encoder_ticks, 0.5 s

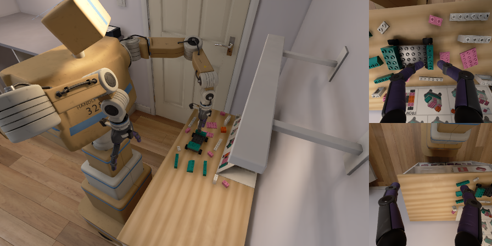R joints 126 15 -100 124 -70 27 111, 283 -122 1043, 0 0 -100, 0 100 0, 126, tips 0 -74 146, 0 74 147. L joints 95 36 -113 87 -69 5 54, 426 306 865, 0 -2 -100, -4 100 -2, 28, tips 0 22 146, 0 -22 146. Torso joints 516. Base. Camera 660 -455 1660, -29 65 -70, 89 45 5
3481,2216,910,3460,1254,2359,3314,126,0,-74,146,0,74,147,3135,2458,767,3041,1258,2107,2661,28,0,22,146,0,-22,146,516,0,0,2048

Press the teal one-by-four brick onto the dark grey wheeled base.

3481,2216,911,3461,1254,2359,3314,126,0,-74,146,0,74,147,3116,2386,785,3026,1248,2094,2719,87,0,52,146,0,-51,146,516,0,0,2048
